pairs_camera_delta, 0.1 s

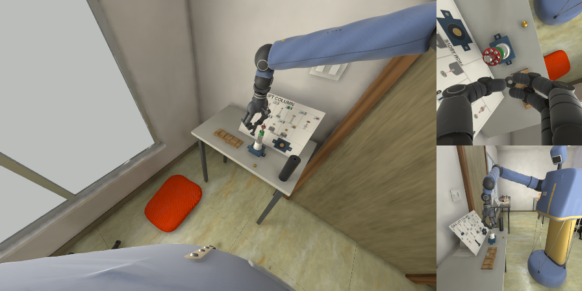R 198 -109 824, 1 67 74, -92 30 -26, 7, tips 0 -17 159, 15 15 160, -15 10 160. Base. Camera 717, 0 -67 -74

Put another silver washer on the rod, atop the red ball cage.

position x=+16 y=-9 z=-31 rotation rx=-0.6 ry=-8.6 rz=-9.4 grip=-7 thumb thumb_x=+0 thumb_y=+3 thumb_z=-1 index index_x=+0 index_y=-3 index_z=-1 middle middle_x=+0 middle_y=-2 middle_z=-2 | base forward=+0 left=+0 turn_left=+0.0
